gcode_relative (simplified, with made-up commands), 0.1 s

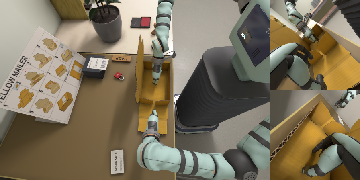R 429 -3 15, 0 0 -100, 31 95 0, 25, tips 12 10 105, 14 60 105, 5 36 61. L 474 242 73, -3 -25 -97, 11 96 -25, 27, tips 12 -12 90, 13 -68 91, 5 -37 62. Base. Camera 520 371 680, 5 -44 -90, -100 4 -7

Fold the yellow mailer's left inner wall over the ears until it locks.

T1 G91 G1 X0.0 Y0.0 Z0.0 A0.0 B0.0 C0.0 S24.5
T2 G91 G1 X2.0 Y11.3 Z-10.3 A1.1 B-0.1 C-0.1 S28.9
T2 M100 (thumb) 0.1 1.6 0.1
